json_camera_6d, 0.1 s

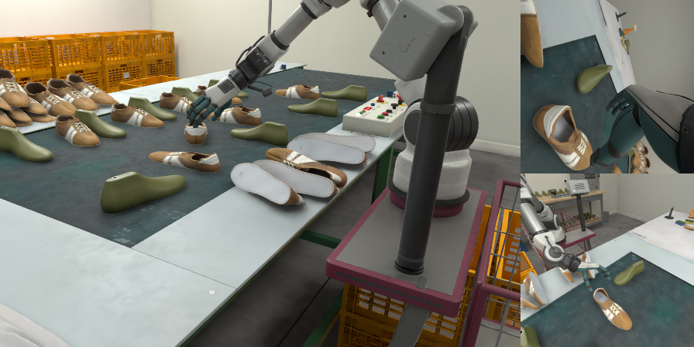R -162 -157 1327, -56 63 54, -50 26 -83, 79, tips 15 0 125, 21 94 125, 4 94 125, -12 94 121. Camera 477, 4 -93 -36
{"arm": {"position": [-0.162, -0.157, 1.327], "rotation": [0.663, 0.729, -0.168, -0.498, 0.263, -0.826], "gripper": 0.079, "thumb": [0.015, 0.000, 0.125], "index": [0.021, 0.094, 0.125], "middle": [0.004, 0.094, 0.125], "ring": [-0.012, 0.094, 0.121]}}

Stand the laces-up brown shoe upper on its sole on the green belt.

{"done": true}
